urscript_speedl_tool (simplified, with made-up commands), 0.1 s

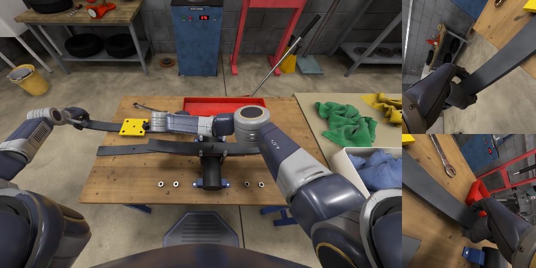R -78 613 445, 34 94 2, 3 -3 100, 28, tips 16 25 123, 23 71 125, 5 65 124, -10 42 56, -22 42 51. L -600 613 467, -33 94 4, -5 3 -100, 33, tips 16 -22 124, 23 -72 125, 6 -68 125, -10 -43 56, -22 -42 51. Base. Head 0 56. Camera 643, 0 83 55, 100 0 0

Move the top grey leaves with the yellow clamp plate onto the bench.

right: speedl(in_tool([0.007, -0.005, 0.074, 0.00, 0.00, 0.00]), a=5)
right: rq_move(221)
right: set_thumb([0.003, -0.060, 0.028])
right: set_index([0.007, 0.043, 0.011])
right: set_middle([0.003, 0.028, 0.010])
right: set_ring([0.000, 0.000, 0.000])
right: set_little([0.000, 0.000, 0.000])
left: speedl(in_tool([0.007, 0.005, 0.065, 0.00, 0.00, 0.00]), a=5)
left: rq_move(255)
left: set_thumb([-0.003, 0.062, 0.030])
left: set_index([0.008, -0.045, 0.019])
left: set_middle([0.001, -0.024, 0.014])
left: set_ring([0.000, 0.000, 0.000])
left: set_little([0.000, 0.000, 0.000])
set_base([0.000, 0.000, 0.00])
set_head([0.00, 0.00])
